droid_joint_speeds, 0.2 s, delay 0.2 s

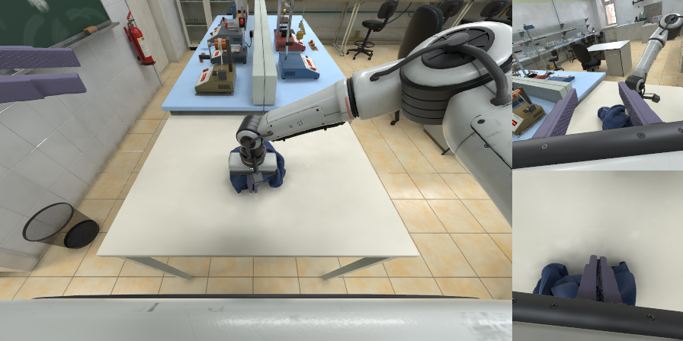R joints 100 1 -126 82 -75 56 -106, 464 9 845, 4 0 -100, 0 100 0, 5. L joints 142 106 -117 119 -39 53 -50, 422 280 1247, 56 -81 -18, -83 -56 -9, 76. Torso joints 394. Base. Head 0 52. Camera 145 0 1356, 62 0 -79, 0 -100 0

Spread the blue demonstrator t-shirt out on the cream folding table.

[0.34, 0.10, 0.12, 0.26, -0.02, 0.12, 0.14, 0.98, 0.00, 0.00, 0.00, 0.00, 0.00, 0.00, 0.00, 0.41, 0.000, 0.000, 0.000, 0.00, 0.00, 0.00]
